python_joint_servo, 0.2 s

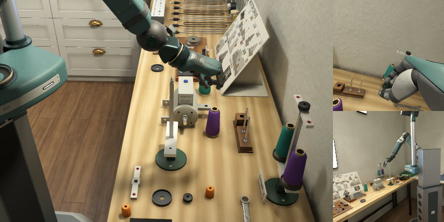R joints -37 28 116 -15 29, 519 379 291, 5 40 -92, 96 23 16, 9, tips 15 30 124, 15 63 125, 6 43 74. Torso joints 762. Base. Camera 917 -400 848, -46 65 -60, 81 58 0
arm.servo_j([-0.641, 0.493, 2.032, -0.263, 0.504])
arm.gripper.move(0.009)
arm.move_thumb(0.015, 0.030, 0.124)
arm.move_index(0.015, 0.063, 0.125)
arm.move_middle(0.006, 0.043, 0.074)
torso.move(0.762)
base.move(0.000, 0.000, 0.000)

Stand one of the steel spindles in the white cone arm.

arm.servo_j([-0.688, 0.606, 1.859, -0.186, 0.526])
arm.move_thumb(0.015, 0.029, 0.124)
arm.move_index(0.016, 0.064, 0.125)
